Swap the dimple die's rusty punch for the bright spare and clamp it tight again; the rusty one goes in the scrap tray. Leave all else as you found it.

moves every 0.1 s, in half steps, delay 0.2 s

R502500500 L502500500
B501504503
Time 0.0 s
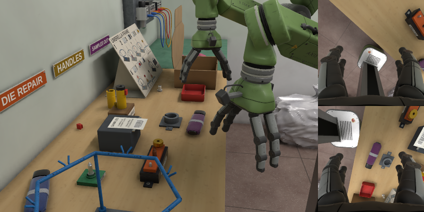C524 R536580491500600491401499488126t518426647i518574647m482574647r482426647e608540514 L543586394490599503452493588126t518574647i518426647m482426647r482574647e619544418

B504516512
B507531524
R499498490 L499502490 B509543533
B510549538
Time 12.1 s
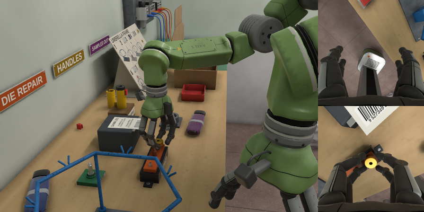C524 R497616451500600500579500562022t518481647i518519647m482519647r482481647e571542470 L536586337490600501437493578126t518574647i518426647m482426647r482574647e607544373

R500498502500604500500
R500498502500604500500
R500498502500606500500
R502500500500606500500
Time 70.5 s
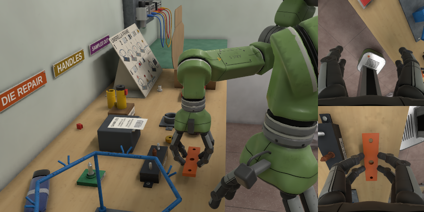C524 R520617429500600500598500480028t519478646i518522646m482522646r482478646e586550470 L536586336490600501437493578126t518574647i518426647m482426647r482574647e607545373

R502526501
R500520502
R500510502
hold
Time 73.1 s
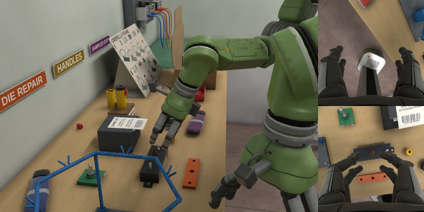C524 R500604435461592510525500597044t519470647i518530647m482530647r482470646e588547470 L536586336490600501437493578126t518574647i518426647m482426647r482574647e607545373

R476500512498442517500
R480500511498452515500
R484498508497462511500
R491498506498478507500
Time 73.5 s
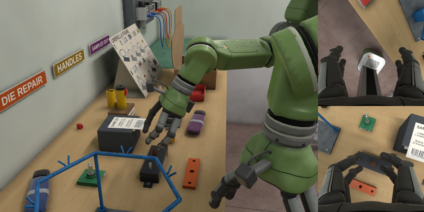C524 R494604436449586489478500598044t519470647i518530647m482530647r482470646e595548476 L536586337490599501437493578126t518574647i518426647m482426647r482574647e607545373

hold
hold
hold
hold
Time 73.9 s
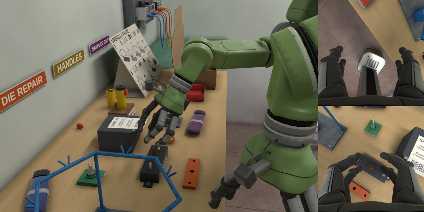C524 R492604437448583481465500594044t519470647i518530647m482530647r482470646e597549476 L536586337490600501437493578126t518574647i518426647m482426647r482574647e607545373

R502516500t500503500i500497500m500497500r500503500
R502532500t500505500i500495500m500495500r500505500
R500540502t500505500i500495500m500495500
R500538500498500500500t500505500i500495500m500495500r500505500
R502534501t500505500i500495500m500495500r500505500
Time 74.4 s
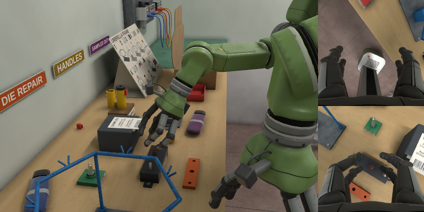C524 R492606437448583481465500594041t519472647i518528647m482529647r482472646e597549476 L536586337490599501437493578126t518574647i518426647m482426647r482574647e607545373

R502524501t500501500i500498500m500499500r500501500
R502512501t500506498i500492498m500492498r500508498
Rt500501500i500499500m500498500r500502500
Rt500505499i500493498m500493498r500507498
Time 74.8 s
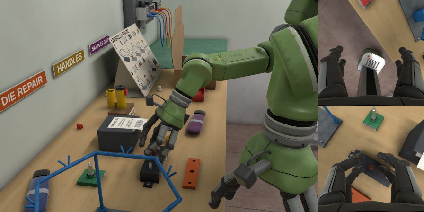C524 R492614437448583480465500594028t519478647i518522647m482523647r482477646e596550476 L536586337490600501437493578126t518574647i518426647m482426647r482574647e607545373

Rt500499501i500502501m500501501r500498501
Rm500502501r500498501
hold
Rt500502500i500498500m500498500r500502500
R500498500500498500500t500505500i500495500m500495500r500505500
R498498500
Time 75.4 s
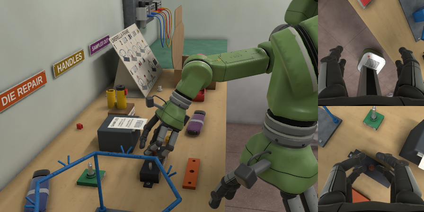C524 R492615437448583480465500594024t519480647i518520646m482520646r482480646e596550476 L536586337490600501437493578126t518574647i518426647m482426647r482574647e607545373

Rt500505500i500496500m500495500r500504500
Rt500505500i500495500m500495500r500505500
Rt500505500i500495500m500495500
Rt500505500i500495500m500495500r500505500
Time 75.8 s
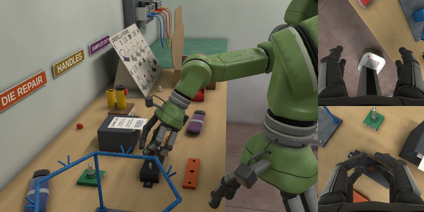C524 R492615437448583480464500593014t519486647i518515646m482515646r482485646e596550476 L536586337490600501437493578126t518574647i518426647m482426647r482574647e607545373

Rt500505500i500495500m500500499r500499500
Rt500505500i500495500m500500499r500500499
Rt500504500i500495500r500500499
Rt500501499i500498499m500496499r500505499
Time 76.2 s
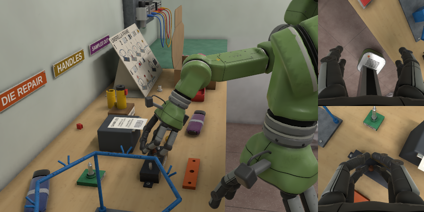C524 R492615437448583480464500593002t519492647i518510647m482512647r482487647e596550476 L536586337490600501437493578126t518574647i518426647m482426647r482574647e607545373

Rt500505497i500492496m500490497r500511497
R502496501t500503498i500495497m500493498r500507498
R502492501t500502499i500497498m500495498r500505498
R500484502
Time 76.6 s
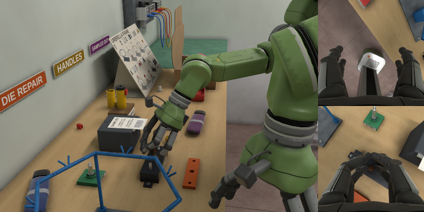C524 R492615437448583480464500593000t519494646i518507646m482512646r482488647e596550476 L536586337490600501437493578126t518574647i518426647m482426647r482574647e607545373

R500464502501502498500
R499446502501504498500
R494432510501506496500
R486428526502510493500
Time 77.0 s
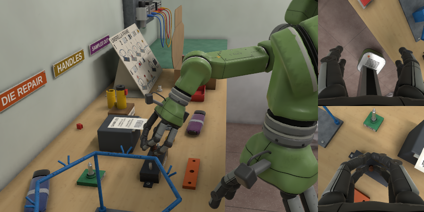C524 R492612437449584480465500594000t519494646i518507646m482512646r482488647e596550476 L536586337490600501437493578126t518574647i518426647m482426647r482574647e607545373

R468438554502516491500
R455458580504522491500
R448480602504526491500
R451492614502528491500
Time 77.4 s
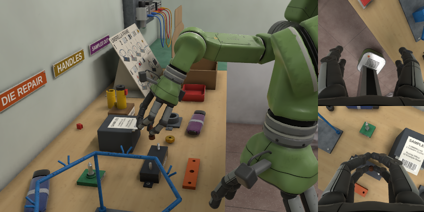C524 R488598443451586485472501596000t519494646i518507646m482512646r482488647e593548475 L536586336490599501437493578126t518574647i518426647m482426647r482574647e607545373

R467498622502530491500
R485498626502532493500
R502500628501532496500
R513498629501532498500
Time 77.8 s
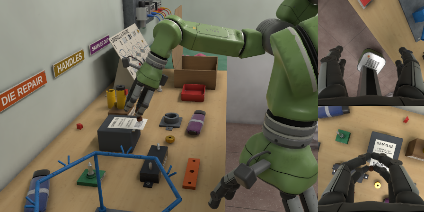C524 R478595467455589496492501600000t519494646i518507646m482512646r482488647e583546475 L536586337490600501437493578126t518574647i518426647m482426647r482574647e607545373

R522498626501532498500
R528498625501532498500
R534500623502532500500
R540500622502532500500
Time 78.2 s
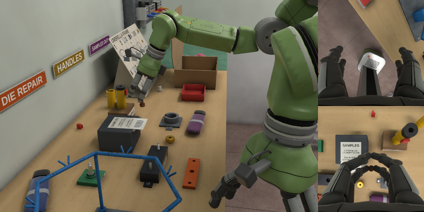C524 R480595495458591505515501599000t519494646i518507646m482512646r482488647e582545479 L536586337490599501437493578126t518574647i518426647m482426647r482574647e607545373

R546498620502532500500
R549498618502532501500
R557498616505532503500
R564498612505532503500
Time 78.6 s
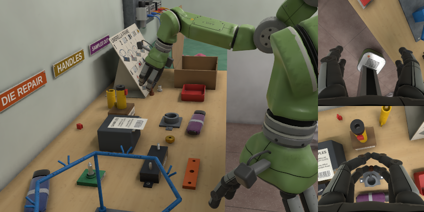C524 R488595521461591515538501593000t519494646i518507646m482512646r482488647e583545482 L536586337490600501437493578126t518574647i518426647m482426647r482574647e607545373

R573500605505532503500
R578502602505532505500
R587504595505532505500
R591506588508530506500
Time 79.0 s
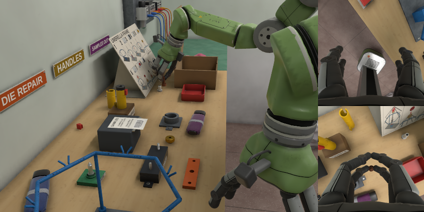C524 R501595546464590525558501581000t519494646i518507646m482512646r482488647e586546484 L536586337490600501437493578126t518574647i518426647m482426647r482574647e607545373

R595510579510528506500
R592514569507526504500
R580526556507524504500
R561538544507522504500
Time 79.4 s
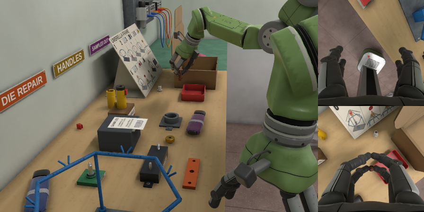C524 R520597566466587537574501567000t519494646i518507646m482512646r482488647e591547484 L536586337490600501437493578126t518574647i518426647m482426647r482574647e607545373

R540550527507516502500
R520546513504510501500
R509528502
R502506500502502501500
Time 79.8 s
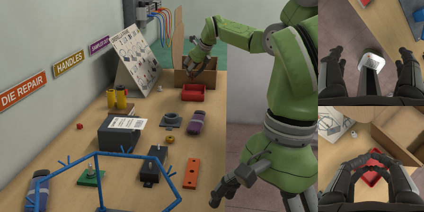C524 R533604576470584545584501555000t519494646i518507646m482512646r482488647e593549482 L536586337490600501437493578126t518574647i518426647m482426647r482574647e607545373

R501500498
hold
hold
R504510499
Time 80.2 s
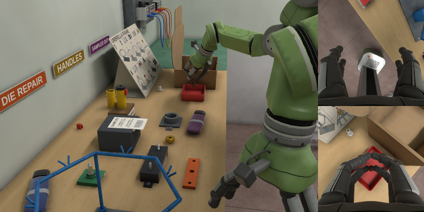C524 R534608576470583547585500553000t519494646i518507646m482512646r482488647e593550482 L536586337490600501437493578126t518574647i518426647m482426647r482574647e607545373

R508524498
R507536496502500500500
R506538499
R504534499
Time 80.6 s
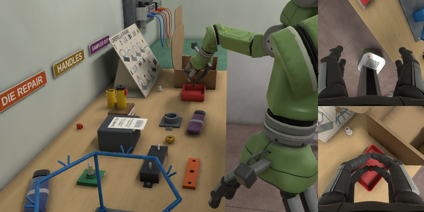C524 R535611576471583547585500553000t519494646i518507646m482512646r482488647e594550482 L536586337490600501437493578126t518574647i518426647m482426647r482574647e607545373

R502526500
R502516500
R502506500
hold
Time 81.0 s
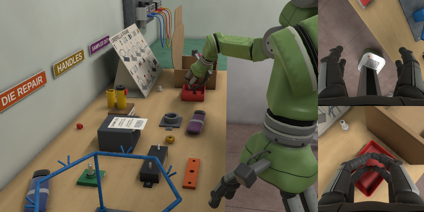C524 R535618576471583548585499553000t519494646i518507646m482512646r482488647e593551482 L536586337490600501437493578126t518574647i518426647m482426647r482574647e607545373

hold
hold
hold
R502496500t500500499i500499499m500497498r500503498
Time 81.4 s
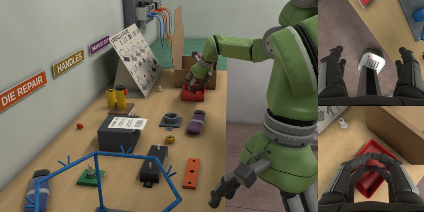C524 R535619576471583548585499553000t519494646i518507646m482512646r482488647e593551482 L536586337490600501437493578126t518574647i518426647m482426647r482574647e607545373

Rt500493500i500505500m500502499r500498499
R502490500t500487500i500512500m500507500r500493500
R499464496498498500500t500487501i500512501m500508501r500492501
R494438493498494499500
R479424476497488497500
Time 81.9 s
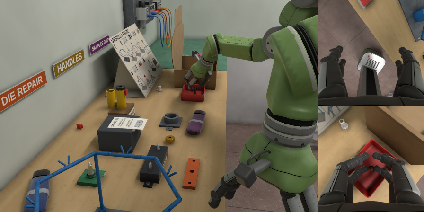C524 R535618576471583547585500553013t519485646i518514646m482516646r482484646e593551482 L536586337490600501437493578126t518574647i518426647m482426647r482574647e607545373

R462426456495482497500r500499500
R441446433495478497500
R427470416493474496500
R420484405493470496500
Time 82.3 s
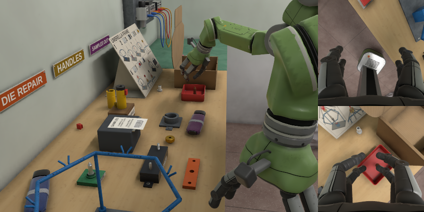C524 R529602569468585542579499561024t519479647i518520646m482520647r482480647e594549480 L536586337490600501437493578126t518574647i518426647m482426647r482574647e607545373

R419490403495470497500
R424494398495468497500
R429496394496468499500
R435498391498466499500
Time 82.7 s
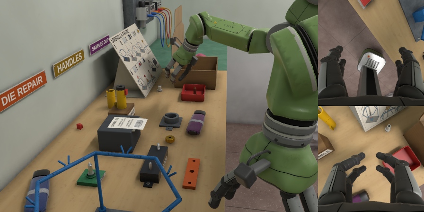C524 R511599548463587532564499577025t519479647i518520646m482520647r482480647e594548479 L536586337490600501437493578126t518574647i518426647m482426647r482574647e607545373

R439498390498466500500
R438498388498466500500
R438500388498466500500
R440500387499466502500
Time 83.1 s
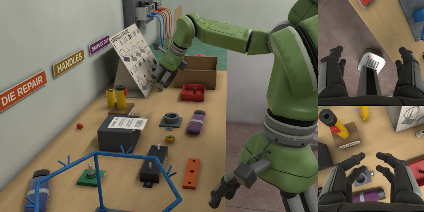C524 R497599525458588522544499590025t519479647i518520646m482520647r482480647e593548478 L536586337490600501437493578126t518574647i518426647m482426647r482574647e607545373

R442502387499468502500
R443500384497470505500
R445500384497470505500
R445498384500470506500
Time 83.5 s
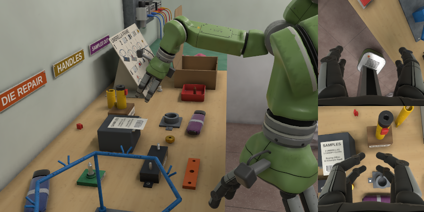C524 R484599500454588511522499598025t519479647i518520646m482520647r482480647e590548478 L536586337490600501437493578126t518574647i518426647m482426647r482574647e607545373

R445500384500470506500
R445502384498474507500
R445502384498480507500
R445502384498484507500
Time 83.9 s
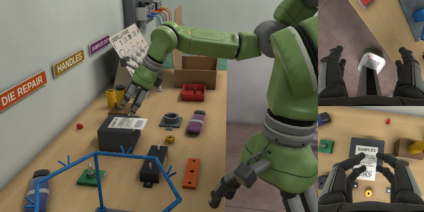C524 R472599475449586501501499600025t519479647i518520646m482520647r482480647e582547477 L536586337490600501437493578126t518574647i518426647m482426647r482574647e607545373

R447502383498486507500
R448502387498488507500
R452504393498490507500
R457504404497492505500
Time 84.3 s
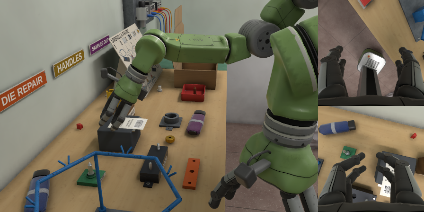C524 R462600453446584495491500600025t519479647i518520646m482520647r482480647e571546471 L536586337490600501437493578126t518574647i518426647m482426647r482574647e607545373

R463506414497492505500
R470510431499490504500
R476512448499490504500
R487508472
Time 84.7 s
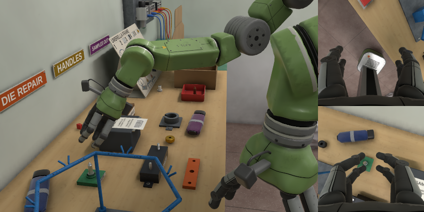C524 R451601430444582491483500599025t519479647i518520646m482520647r482480647e560542463 L536586336490600501437493578126t518574647i518426647m482426647r482574647e607545373

R498502492
hold
hold
hold
